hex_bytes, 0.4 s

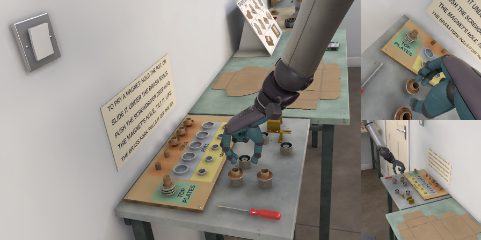R 80 478 718, 0 100 0, -93 0 36, 32, tips 15 24 124, 24 70 125, 6 70 125, -10 40 66, -21 38 59. Base. Camera 554, -7 44 89, 99 15 0

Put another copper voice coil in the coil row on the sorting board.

7986C37F0800800800AC08008008008008008008008008008008008007FD80E801800800800
